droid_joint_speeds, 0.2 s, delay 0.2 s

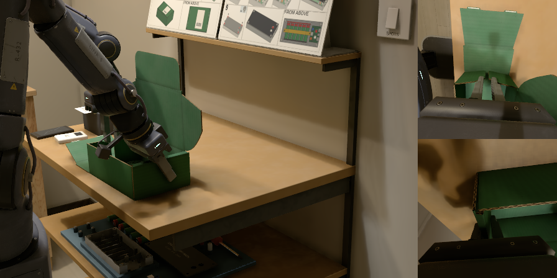R joints -60 34 -48 124 -16 8 33, 456 -108 822, 51 2 -86, -1 100 2, 15. L joints -40 30 -28 103 -7 56 -71, 435 118 859, 0 0 -100, 100 1 0, 17. Torso joints 393. Base. Camera -160 -1176 1287, 54 79 -30, 82 -57 -3

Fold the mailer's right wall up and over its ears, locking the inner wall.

[0.04, -0.02, 0.03, -0.02, 0.01, 0.01, -0.01, 0.95, 0.00, 0.00, 0.00, 0.00, 0.00, 0.00, 0.00, 0.84, 0.000, 0.000, 0.000, 0.00]
